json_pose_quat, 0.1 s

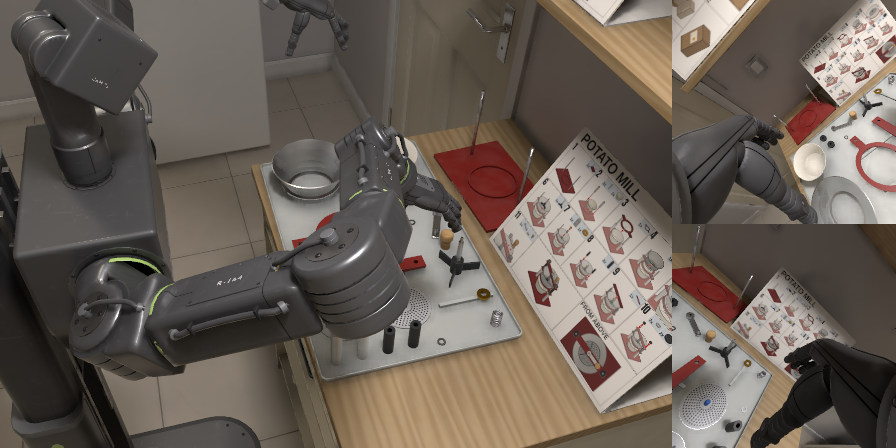R 514 -42 271, 0 0 -100, 100 0 0, 81, tips 13 -10 103, 18 89 104, 3 90 105, -11 90 102, -24 88 86. L 438 321 390, 0 0 -100, -100 0 0, 81, tips 13 10 103, 18 -89 104, 3 -90 105, -11 -90 102, -24 -88 86. Base. Camera 190 -732 1012, 19 69 -70, 97 -26 0
{"right": {"position": [0.514, -0.042, 0.271], "rotation": [0.000, -0.707, -0.707, 0.002], "gripper": 0.081, "thumb": [0.013, -0.010, 0.103], "index": [0.018, 0.089, 0.104], "middle": [0.003, 0.090, 0.105], "ring": [-0.011, 0.090, 0.102], "little": [-0.024, 0.088, 0.086]}, "left": {"position": [0.438, 0.321, 0.390], "rotation": [0.001, 0.707, -0.707, 0.000], "gripper": 0.081, "thumb": [0.013, 0.010, 0.103], "index": [0.018, -0.089, 0.104], "middle": [0.003, -0.090, 0.105], "ring": [-0.011, -0.090, 0.102], "little": [-0.024, -0.088, 0.086]}, "base": [0.000, 0.000, 0.000]}

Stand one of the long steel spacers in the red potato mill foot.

{"right": {"position": [0.514, -0.044, 0.271], "rotation": [0.000, -0.707, -0.707, 0.001]}, "left": {"position": [0.438, 0.319, 0.390]}, "base": [-0.004, 0.010, -0.029]}
